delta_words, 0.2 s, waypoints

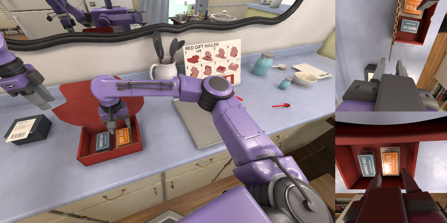R -203 446 332, -6 100 2, 90 4 44, 59. L -433 313 343, 6 100 4, 26 2 -97, 32. Base. Camera 555, 0 72 69, 100 0 0

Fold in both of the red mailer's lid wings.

R right 16 up 27 away 5 tipaway 2 ccw 12 tipleft 4 close 2 L away 1 B500500500
